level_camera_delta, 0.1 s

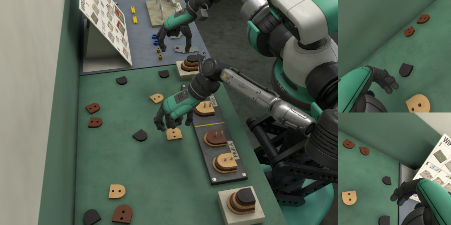R 12 595 894, 0 100 1, -99 0 14, 62, tips 15 8 125, 24 85 126, 7 86 126, -10 40 66, -21 39 59. L 8 694 640, -1 100 -1, 98 1 17, 59, tips 15 -10 124, 23 -84 125, 6 -84 126, -10 -40 66, -21 -39 60. Camera 1624, -1 71 70, 100 1 0

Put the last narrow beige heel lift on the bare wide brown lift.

R482489510500471501501t500500500i500500500m500500500r500500500l500500499 L497528511500500500501m500500500r500500500l500500500
